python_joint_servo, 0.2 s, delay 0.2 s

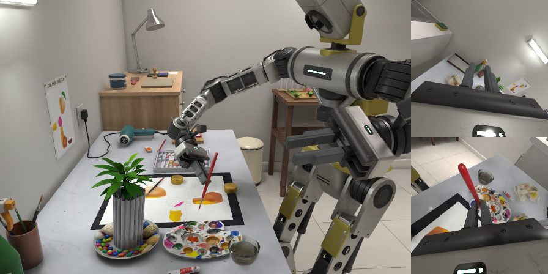R joints 60 38 -80 81 -53 52 65, 461 -36 125, -10 84 -53, 79 39 47, 8. L joints 109 101 -111 117 -102 5 -144, 497 396 386, 96 -28 -10, -20 -86 47, 22. Torso joints 425. Base. Camera 812 762 572, -38 -86 -34, -91 40 0
right.servo_j([1.043, 0.661, -1.401, 1.409, -0.923, 0.911, 1.138])
right.gripper.move(0.008)
left.servo_j([1.898, 1.760, -1.929, 2.043, -1.773, 0.091, -2.514])
left.gripper.move(0.022)
torso.move(0.425)
base.move(0.000, 0.000, 0.000)

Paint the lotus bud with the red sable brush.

right.servo_j([0.938, 0.974, -1.330, 1.567, -0.853, 0.824, 1.110])
right.gripper.move(0.000)
left.servo_j([1.896, 1.759, -1.928, 2.042, -1.771, 0.091, -2.516])
